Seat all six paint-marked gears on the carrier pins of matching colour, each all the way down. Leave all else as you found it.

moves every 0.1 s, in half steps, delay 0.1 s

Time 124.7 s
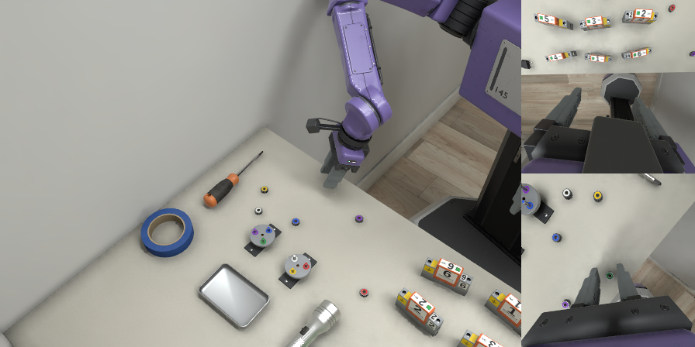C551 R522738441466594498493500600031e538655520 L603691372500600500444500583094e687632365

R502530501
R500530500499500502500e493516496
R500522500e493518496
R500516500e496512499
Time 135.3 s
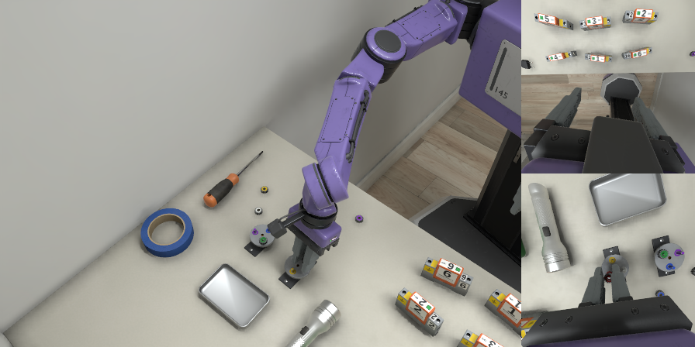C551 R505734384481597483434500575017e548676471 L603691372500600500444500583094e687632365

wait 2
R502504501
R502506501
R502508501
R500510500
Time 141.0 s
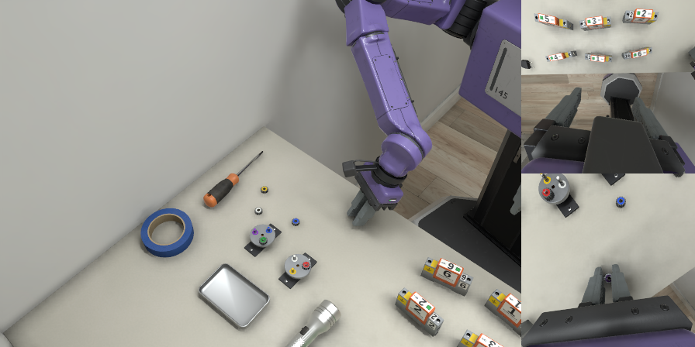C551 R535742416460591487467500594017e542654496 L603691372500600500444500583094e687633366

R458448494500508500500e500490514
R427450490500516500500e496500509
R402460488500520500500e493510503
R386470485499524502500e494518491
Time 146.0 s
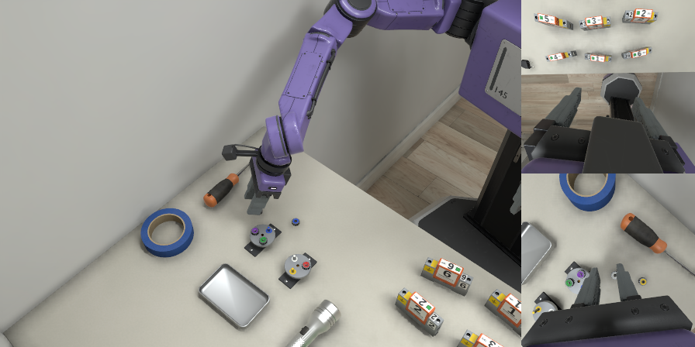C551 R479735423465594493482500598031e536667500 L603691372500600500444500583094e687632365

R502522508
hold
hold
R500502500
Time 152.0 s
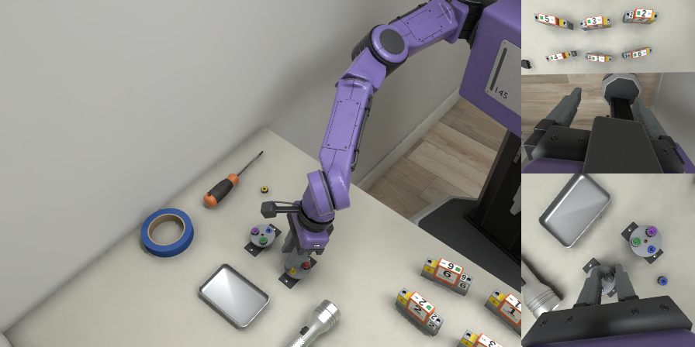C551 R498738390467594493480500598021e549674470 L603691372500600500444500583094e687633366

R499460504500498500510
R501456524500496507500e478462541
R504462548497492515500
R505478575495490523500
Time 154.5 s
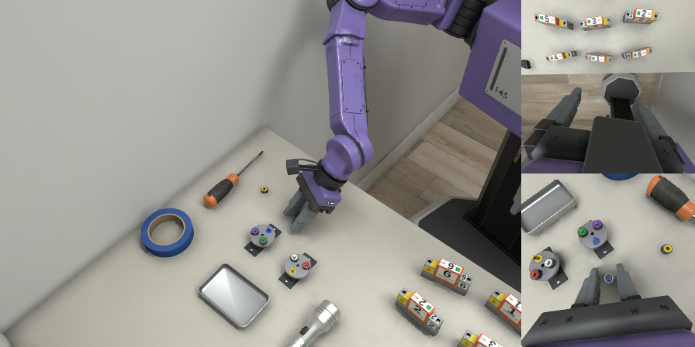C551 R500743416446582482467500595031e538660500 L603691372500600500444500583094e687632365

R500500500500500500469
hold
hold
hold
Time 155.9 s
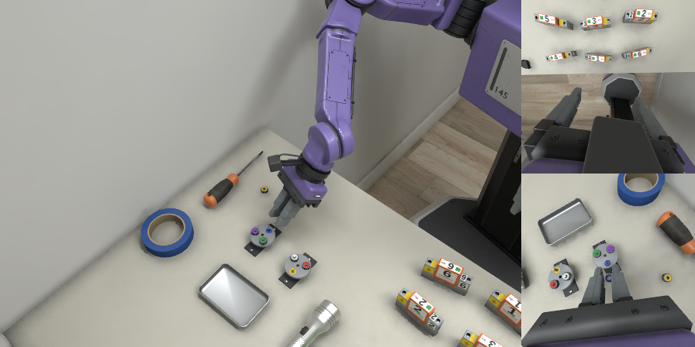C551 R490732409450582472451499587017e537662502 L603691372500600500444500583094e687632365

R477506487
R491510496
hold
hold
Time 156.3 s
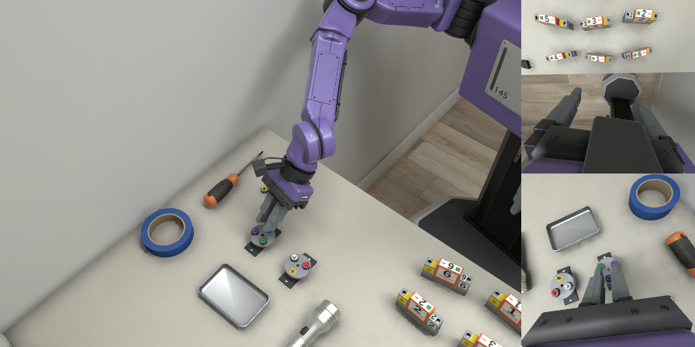C551 R486733407453582468444500583017e536664502 L603691372500600500444500583094e687632365

hold
R500500500
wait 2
R500504500
R500508500
R500510500
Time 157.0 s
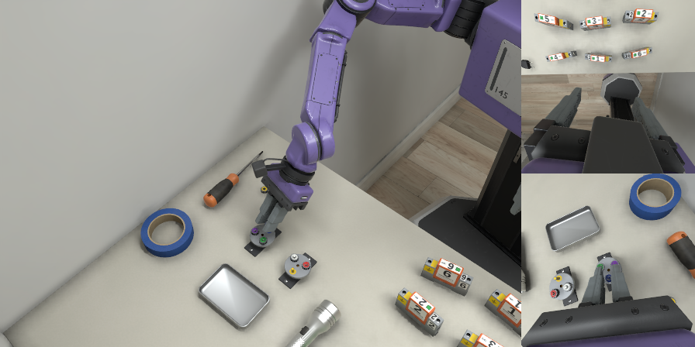C551 R486733407453582468444500583017e536664501 L603691372500600500444500583094e687632365

R500510500
R500510500
R502510501
hold
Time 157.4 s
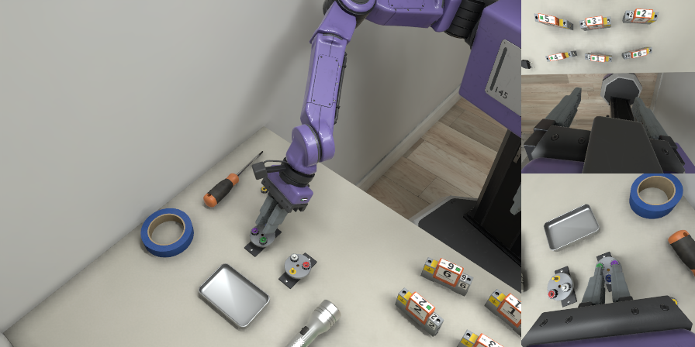C551 R486734407452582468444500583017e536665501 L603691372500600500444500583094e687632365

R500508500
hold
hold
hold
R500504500
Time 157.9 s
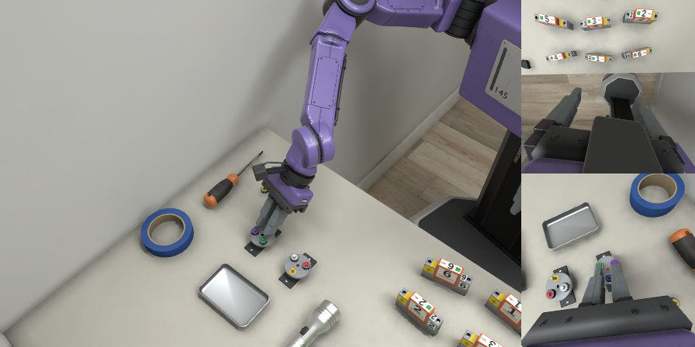C551 R486735407453582468444500583017e536665501 L603691372500600500444500583094e687632365

R500508500
R500512500
R500512500
hold
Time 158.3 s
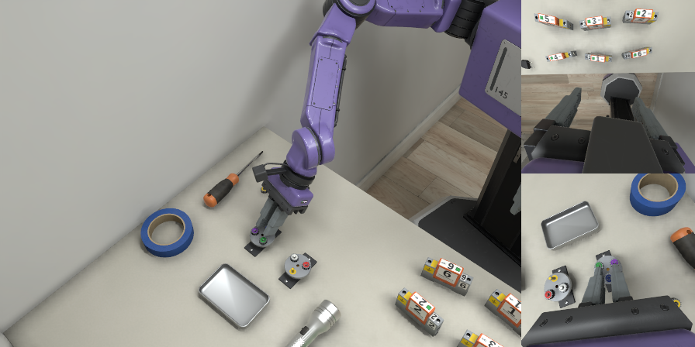C551 R486737407453582468444500583017e536666501 L603691372500600500444500583094e687632365

R500506500500498500510
R500504500500498500504
hold
R500502500500500500500
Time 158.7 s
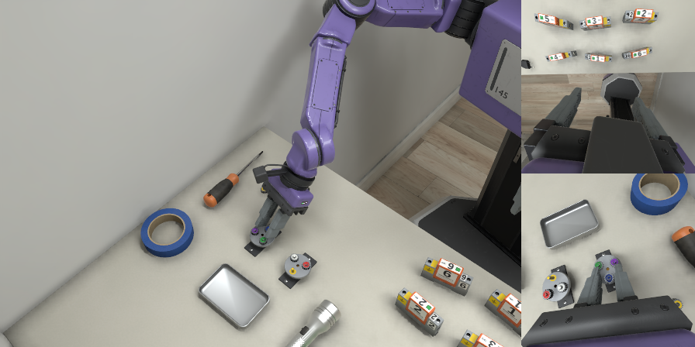C551 R486737407453582468444500583021e536666501 L603691372500600500444500583094e687632365

R500498500
R500480500e499498504
R499462504501500498510
R499456528502500497500
R495466559505500492500
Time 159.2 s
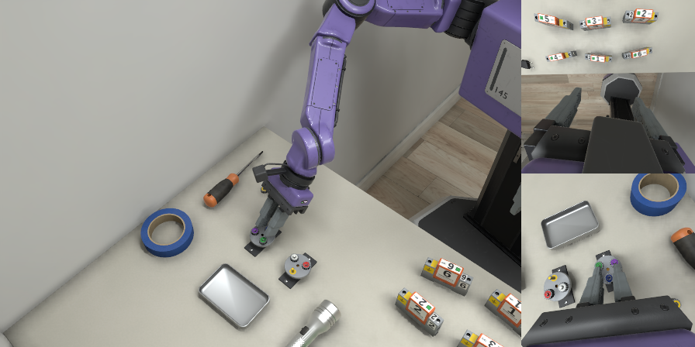C551 R486735407453582468444500583031e536665502 L603691371500600500444500583094e687633366

R492484593508500488500
R490496613510500485500e493496591
R491506623511500483500e494504597
R492514622511500483500
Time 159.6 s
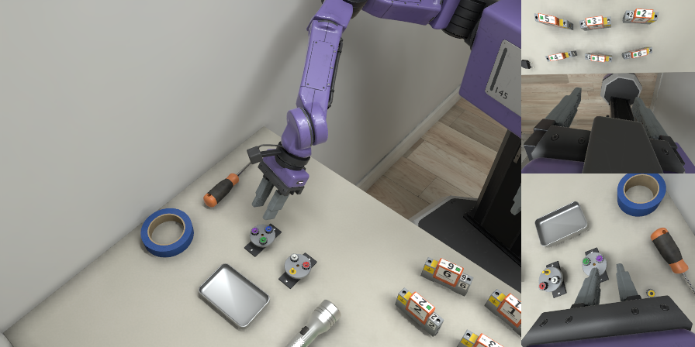C551 R485732420457586471444500583031e535663514 L603691372500600500444500583094e687633366

R493522605510500485500
R494530585509500487500
R499502504500500500500
hold
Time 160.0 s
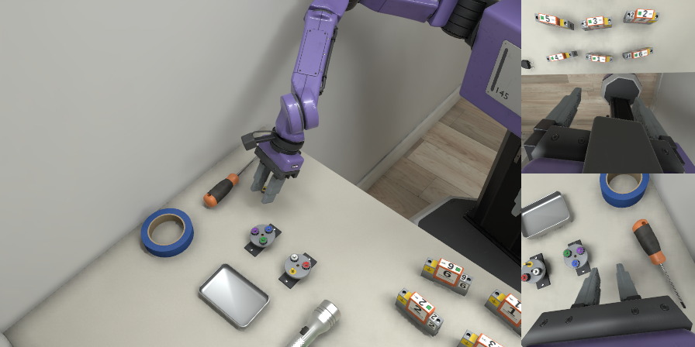C551 R484732427460588473444500583031e535664518 L603691371500600500444500583094e687632365

R502500501
hold
hold
Re502492497
Re510470488
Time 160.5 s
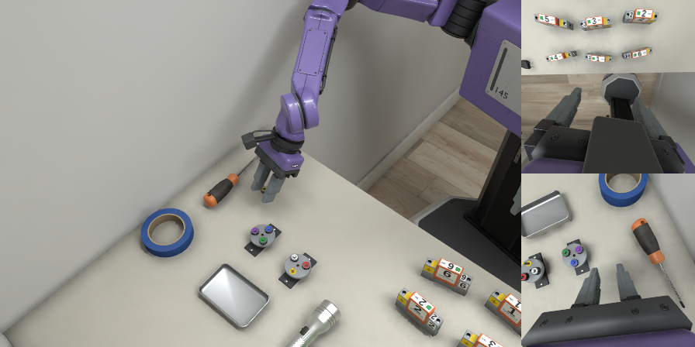C551 R485732427460588473444500583031e535663518 L603691371500600500444500583094e687632366

Re518450476
Re525436466
Re531430460
Re534432455
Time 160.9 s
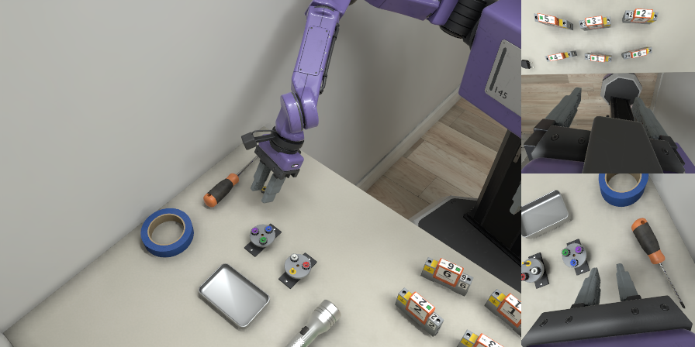C551 R485733427460588473444500583031e538655514 L603691372500600500444500583094e687632366

Re534438455
R498498503
hold
hold
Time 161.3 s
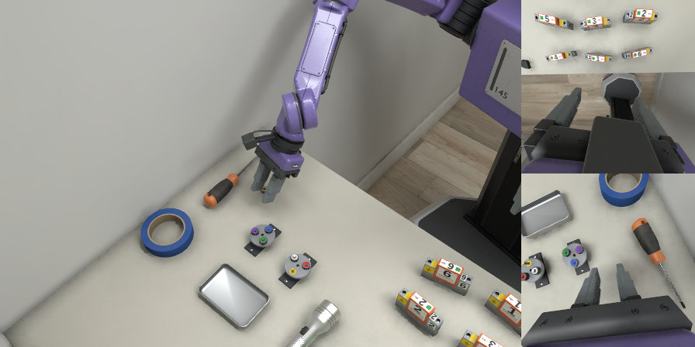C551 R485732427460588473444500583031e542648509 L603691372500600500444500583094e687632365

hold
hold
hold
R499500504500504500500
R499500509501510498500
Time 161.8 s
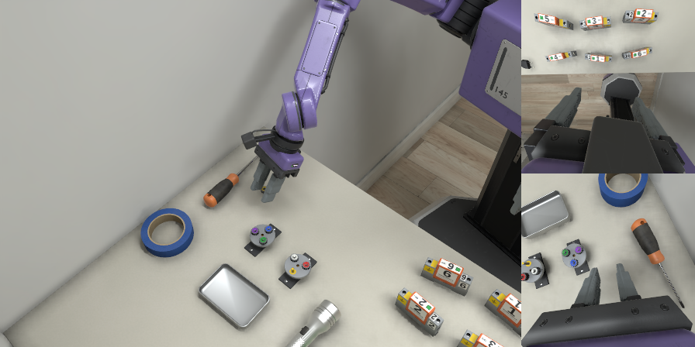C551 R484732427460588473444500583031e542648509 L603691372500600500444500583094e687632365

R497502515501518498500
R497504519502524497500
R498506525502532497500
R497506529502538497500
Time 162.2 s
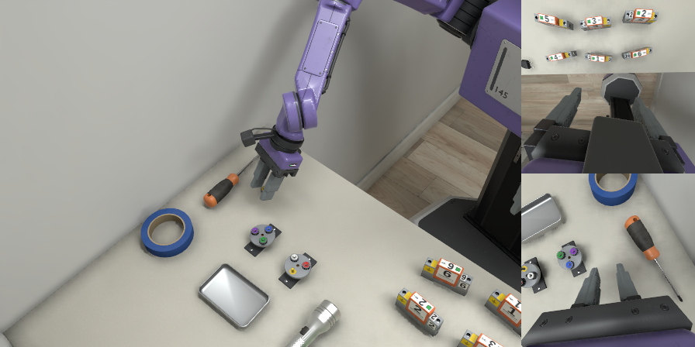C551 R484733430459588478453500588031e543646507 L603691372500600500444500583094e687632365

R497508534502542494500
R496510536502544494500
R496512536502544494500
R497516534503542495500
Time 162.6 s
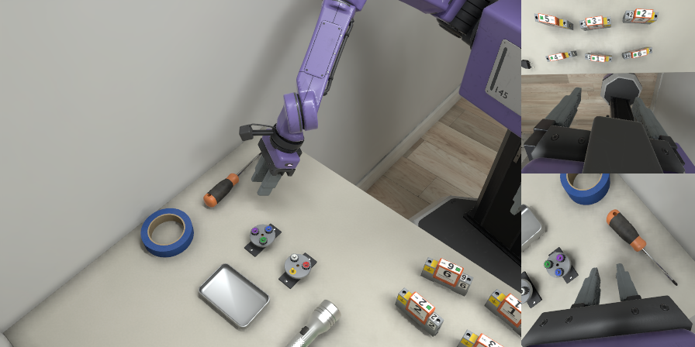C551 R483734435458590488474501596031e545644504 L603691372500600500444500583094e687632365

R497520529502536497500
R498522525502530497500
R499518516501520498500
hold
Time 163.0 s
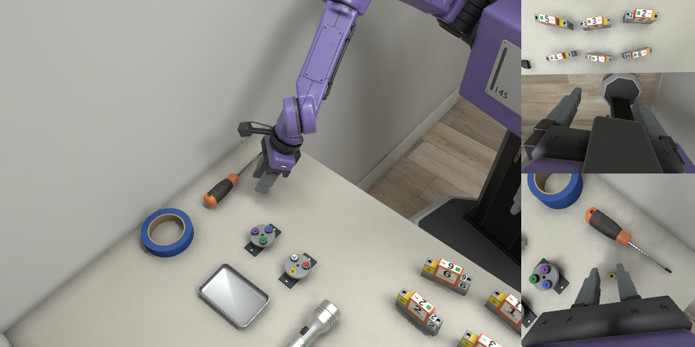C551 R483737439458591496491500600031e546644500 L603691372500600500444500583094e687632365

hold
hold
hold
R502510501
R502522501
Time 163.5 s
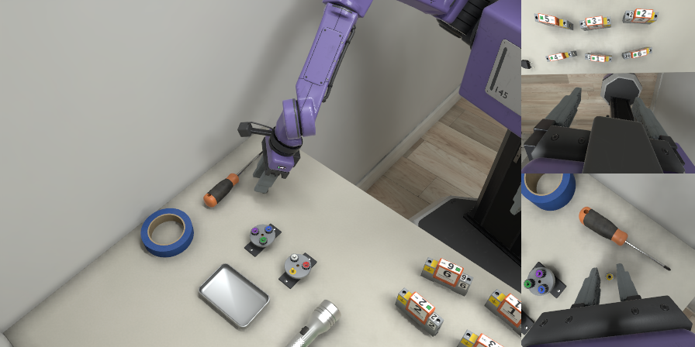C551 R483738439458591497493500600031e546644500 L603691372500600500444500583094e687632365

R502530501
R500530500
R500522500
R500514500
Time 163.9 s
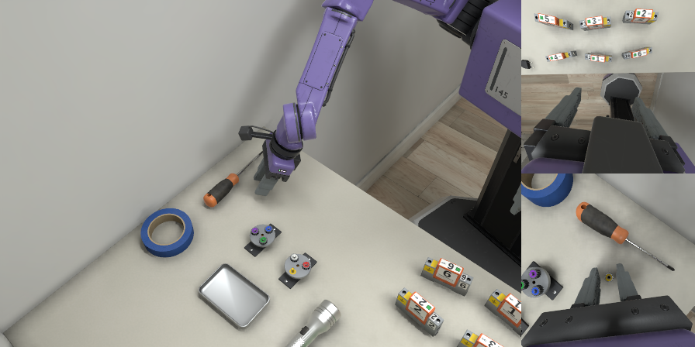C551 R483742439458591497493500600031e546645498 L603691372500600500444500583094e687632365

hold
hold
hold
R500500500498500499469
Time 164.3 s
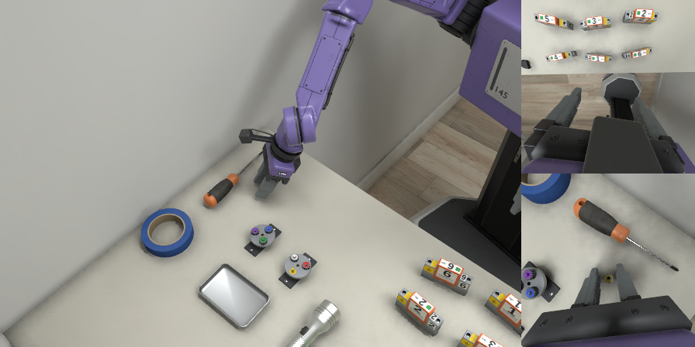C551 R483743440458591497493500600031e546646498 L603691372500600500444500583094e687632365

hold
hold
hold
R500494500
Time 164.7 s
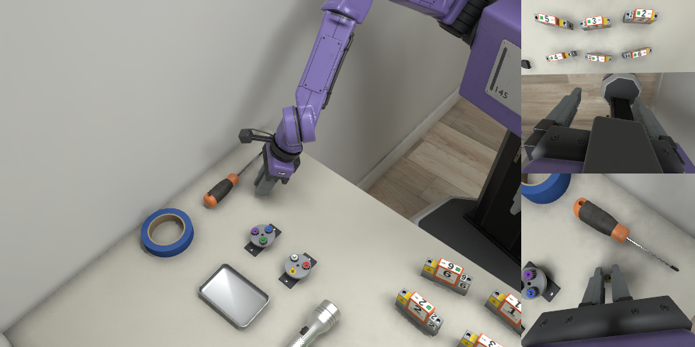C551 R483743440458591497493500600017e545646498 L603691372500600500444500583094e687632365

R500480500
R502464489500498500500
R508450469500494500500
R514448442502486501500
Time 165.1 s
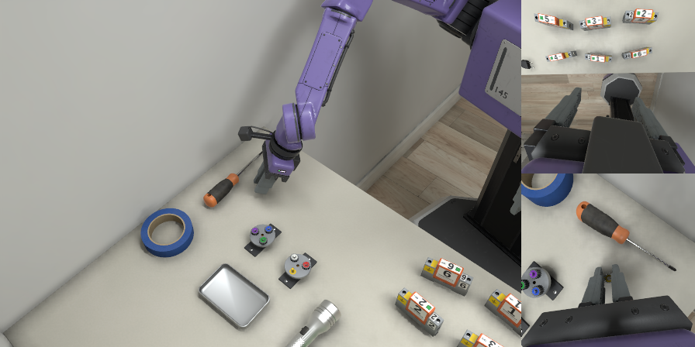C551 R483739438458591496492501600017e546644499 L603691372500600500444500583094e687632365

R521454413500478500500
R525464392500472500500 L500500500
R530474378500468500500
R532480375500466500500
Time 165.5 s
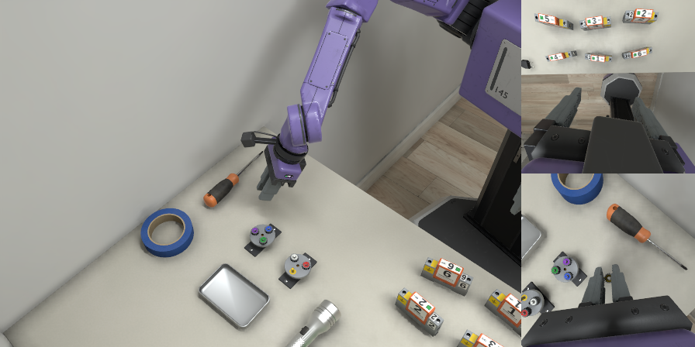C551 R487733424459591492480500598017e547646494 L603691372500600500444500583094e687632366

R531484372499466502500
R532488371497466501500
R532492371497466501500
R533496373498466499500
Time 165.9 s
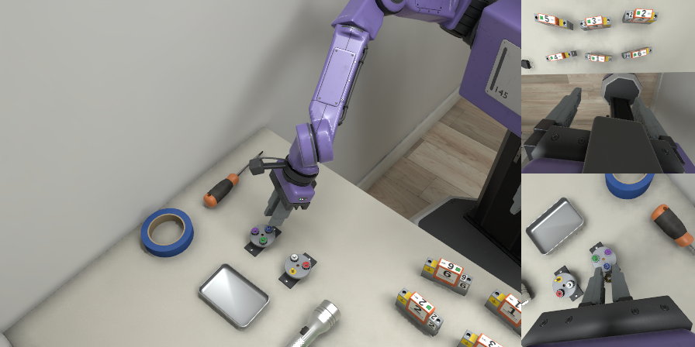C551 R492731405461591485463500593017e548652484 L603691372500600500444500583094e687632366

R532498378500468500500
R530502388500470500500
R525506404499474502500
R518510428497482501500
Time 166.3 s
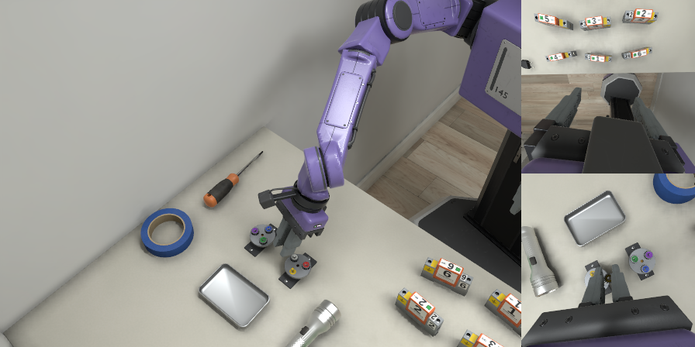C551 R496731388464591479448500586017e551661473 L603691372500600500444500583094e687632366

R510516456
R504516479
R502512494499498502500
R501508498
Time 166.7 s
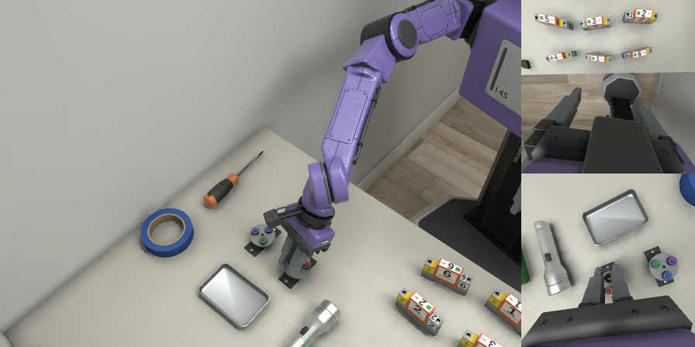C551 R498733382465591476445500583017e552666469 L603691372500600500444500583094e687632366

hold
hold
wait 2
R500502500
R500506500
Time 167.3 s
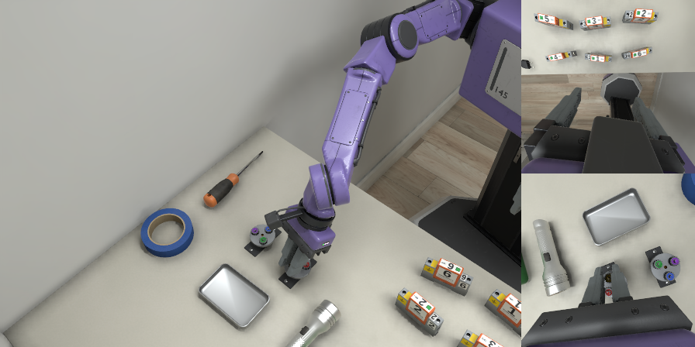C551 R498734382465591476444500583017e552666469 L603691372500600500444500583094e687632366

R500508500
R500510500
R499510502
R499510502
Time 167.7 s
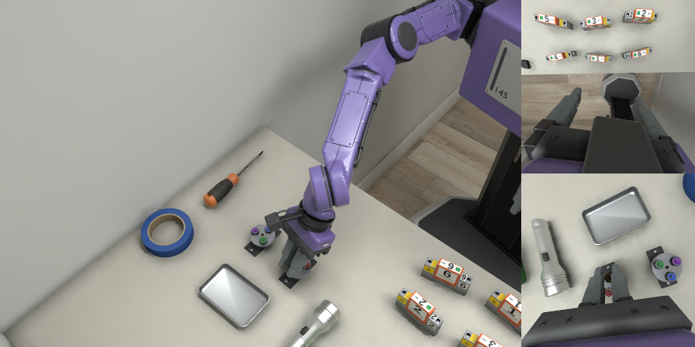C551 R498735382465591476444500583017e552666469 L603691372500600500444500583094e687632366

hold
hold
R500502500
hold
hold
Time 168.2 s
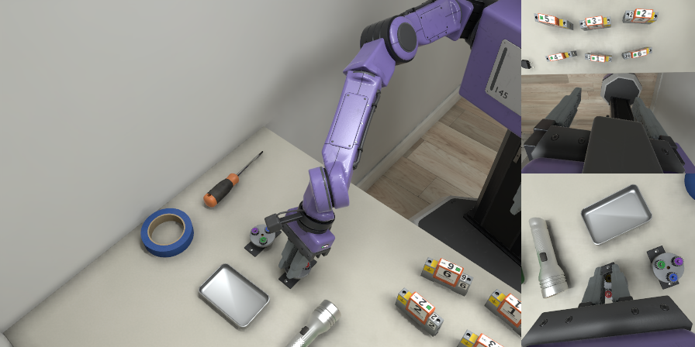C551 R498736382465591476444500583017e552667469 L603691372500600500444500583094e687632366

hold
R500504500
R500508500
R500512500
R500512500
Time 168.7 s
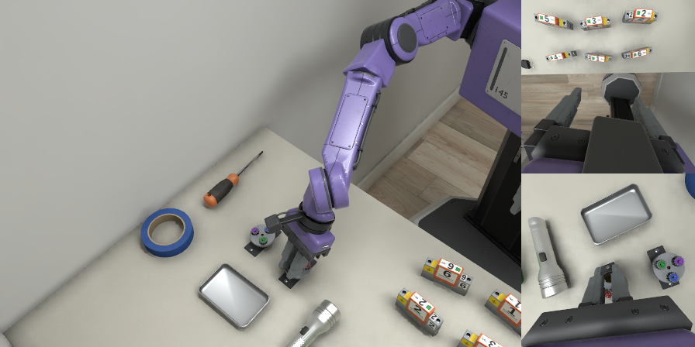C551 R498737382465591476444500583017e552667468 L603691372500600500444500583094e687632366

hold
R500506500500500500510
R500504500500500500504
hold
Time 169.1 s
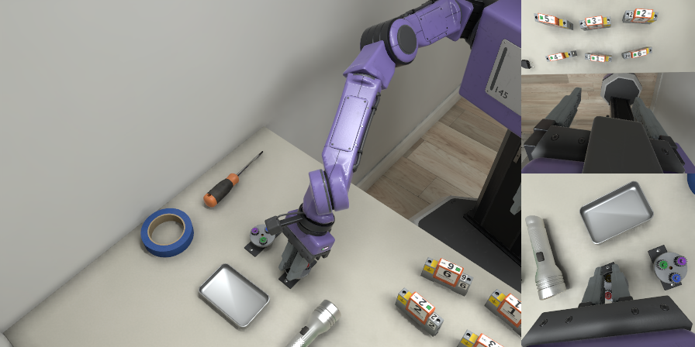C551 R498738382465591476444500583026e552668468 L603691372500600500444500583094e687632366

hold
R500498500
R500480500
R502458504500500500540
R512438510500500500540e495458523
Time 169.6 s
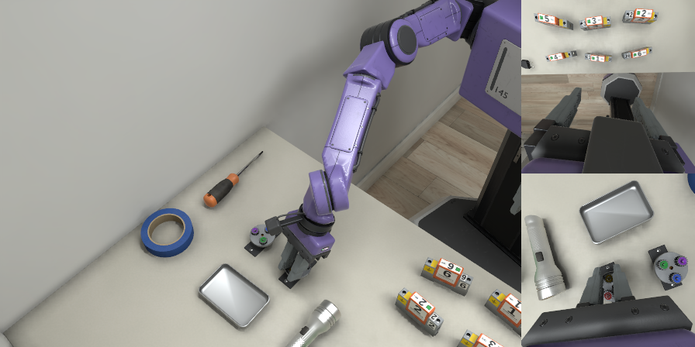C551 R498737382465591476444500583023e552667469 L603691372500600500444500583094e687632366

R529428521500500500540
R553428535500500500533
R574434548
R589444558
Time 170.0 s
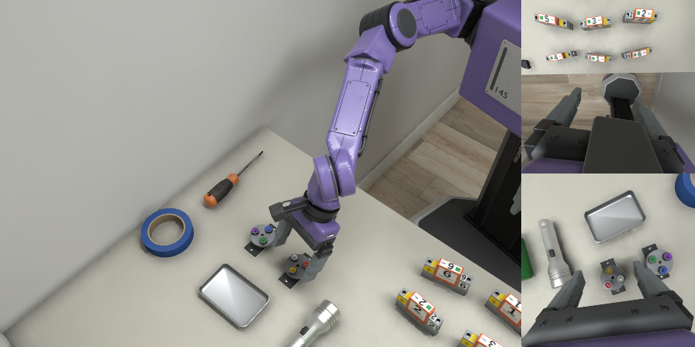C551 R502727385464590476444500583094e552655475 L603691372500600500444500583094e687632365

R593454563501500498500
R586466559
R571476549
R547486534
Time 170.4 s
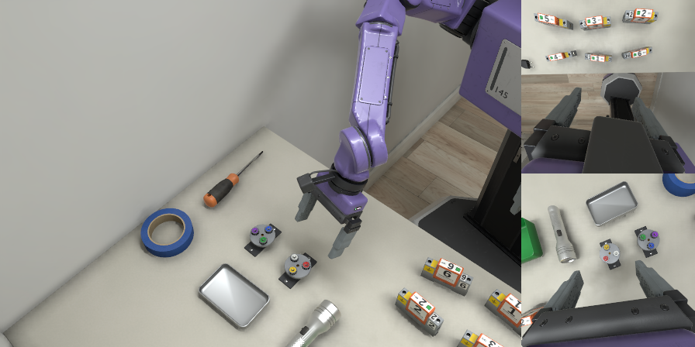C551 R515720394464590476444500583094e555641484 L603691372500600500444500583094e687632365

R526492519
hold
hold
hold
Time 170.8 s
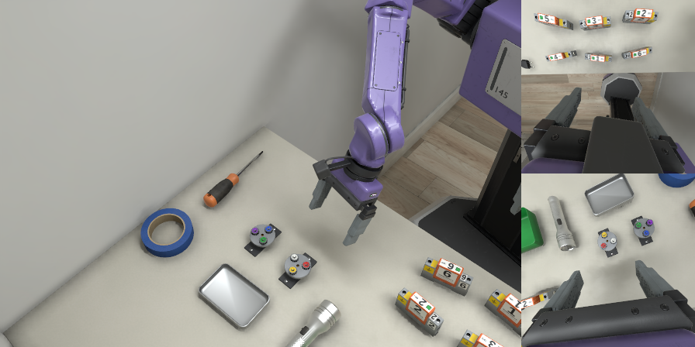C551 R520718397465591476444500583094e557638486 L603691372500600500444500583094e687632365

hold
hold
hold
hold
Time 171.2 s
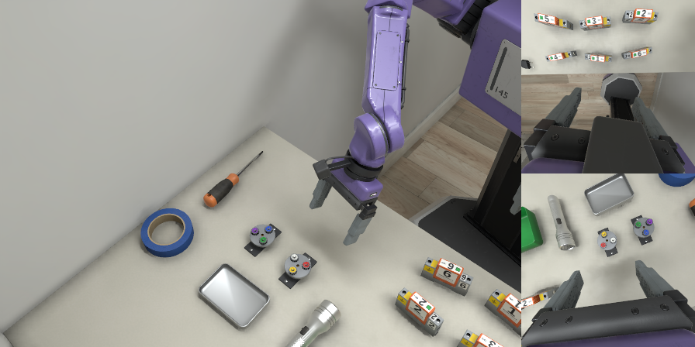C551 R520718397465591476444500583094e557638486 L603691372500600500444500583094e687632365

hold
hold
hold
hold
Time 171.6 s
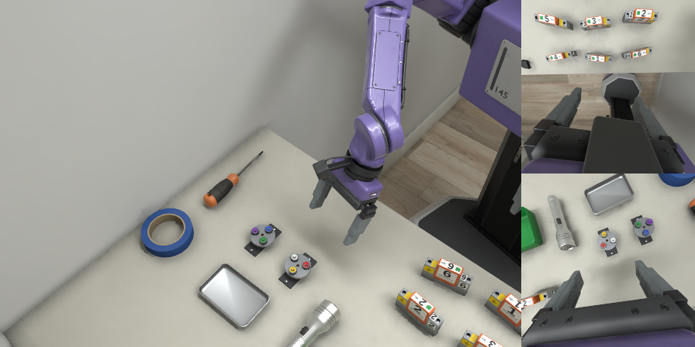C551 R520718397465591476444500583094e557638486 L603691372500600500444500583094e687632365

done
